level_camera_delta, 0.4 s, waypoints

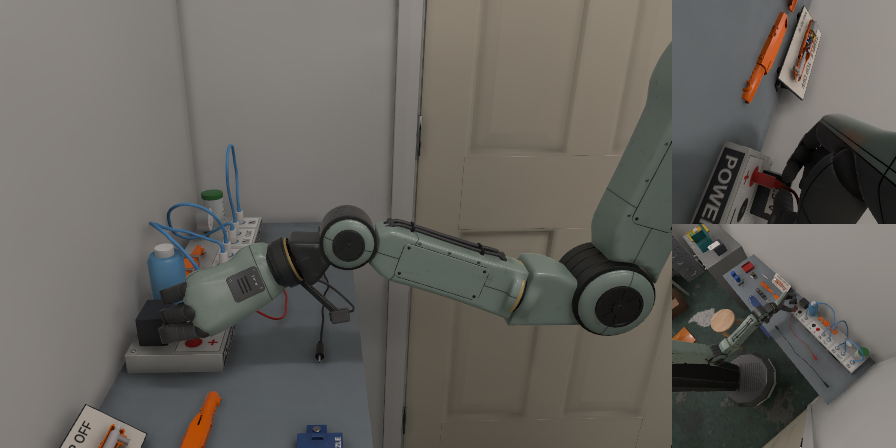R -214 400 651, -70 48 53, -60 0 -80, 3, tips 22 41 128, 24 72 130, 8 52 86, -14 49 79. Base. Camera 467, 0 37 93, 100 0 0

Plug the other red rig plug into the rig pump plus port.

R501500499500500500504t500496501i499503501m500500504r500500500 B500500500
